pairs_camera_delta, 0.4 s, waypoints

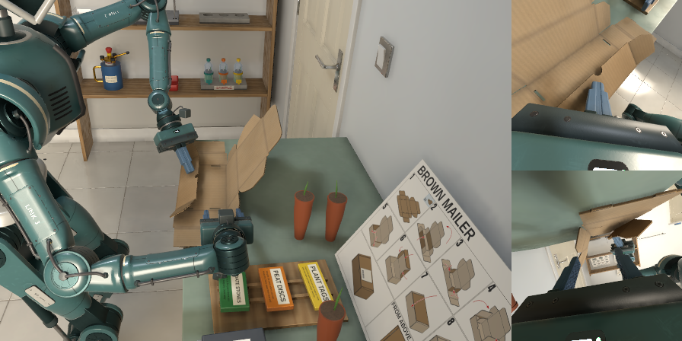R -78 104 1084, -15 -28 95, -99 4 -15, 64. L -186 -5 1289, 42 90 -12, -80 30 -51, 0. Base. Camera 1609, 5 -83 -55

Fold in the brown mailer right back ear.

R: position x=+49 y=+10 z=+13 rotation rx=-0.4 ry=+7.0 rz=+4.7 grip=-14 | L: position x=+0 y=+7 z=+3 rotation rx=+0.4 ry=-0.3 rz=+0.9 | base forward=+0 left=+0 turn_left=+0.0
